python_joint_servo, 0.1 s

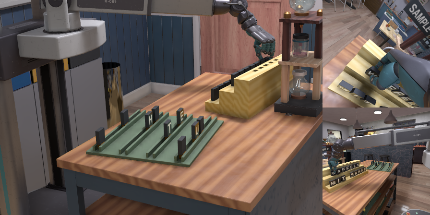R joints -25 84 218 -26 -55 46, 791 292 128, 1 0 -100, 98 -19 1, 5, tips 15 32 121, 16 71 123, 7 33 77, -8 29 69, -17 30 62. Torso joints 700. Camera 1322 -1745 664, -42 85 -33, 90 42 -5
arm.servo_j([-0.443, 1.467, 0.218, -0.454, -0.965, 0.805])
arm.gripper.move(0.005)
arm.move_thumb(0.015, 0.032, 0.121)
arm.move_index(0.016, 0.071, 0.123)
arm.move_middle(0.007, 0.033, 0.077)
arm.move_ring(-0.008, 0.029, 0.069)
arm.move_little(-0.017, 0.030, 0.062)
torso.move(0.700)

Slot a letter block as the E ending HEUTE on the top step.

arm.servo_j([-0.442, 1.468, 0.218, -0.453, -0.966, 0.804])
arm.gripper.move(0.012)
arm.move_thumb(0.014, 0.025, 0.121)
arm.move_index(0.015, 0.073, 0.123)
arm.move_middle(0.007, 0.034, 0.079)
arm.move_ring(-0.009, 0.029, 0.073)
arm.move_little(-0.017, 0.031, 0.066)
